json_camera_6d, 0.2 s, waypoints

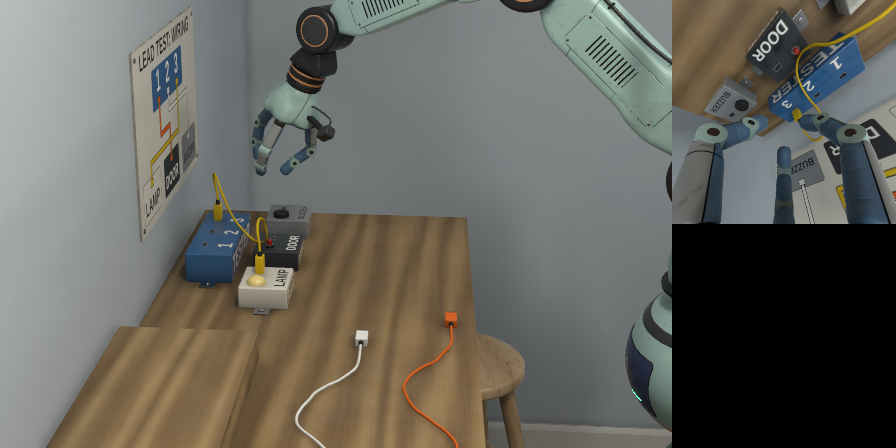R -110 -103 1861, -38 80 46, -91 -25 -32, 42, tips 0 -29 147, 25 14 147, -25 14 146. Base. Camera 1557, 0 -94 -34
{"arm": {"position": [-0.110, -0.103, 1.861], "rotation": [0.137, 0.542, -0.829, -0.914, -0.253, -0.317], "gripper": 0.042, "thumb": [0.000, -0.029, 0.147], "index": [0.025, 0.014, 0.147], "middle": [-0.025, 0.014, 0.146]}, "base": [0.000, 0.000, 0.000]}

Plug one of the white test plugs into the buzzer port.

{"arm": {"position": [-0.086, -0.076, 1.820], "rotation": [0.308, 0.632, -0.711, -0.901, -0.045, -0.431], "gripper": 0.050, "thumb": [0.000, -0.033, 0.147], "index": [0.029, 0.017, 0.147], "middle": [-0.028, 0.017, 0.147]}, "base": [0.000, 0.000, 0.000]}
